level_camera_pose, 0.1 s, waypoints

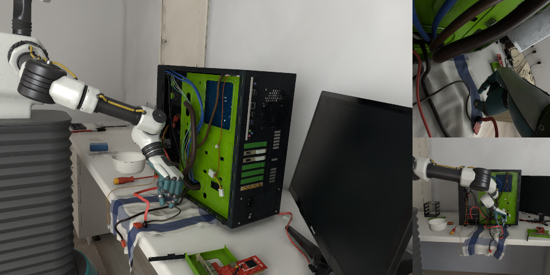R -90 388 847, -9 97 -22, 89 -2 -46, 5, tips 15 32 124, 16 61 125, 6 44 74, -10 40 66, -21 39 60. Camera 1188, 1 21 98, 100 -6 0
R477597462491597478589498454005t500500500i500500500m500500500r500500500l500500500

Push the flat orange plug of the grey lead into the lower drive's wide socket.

R481598463491597477589497454006i499501500r500500499l499500500
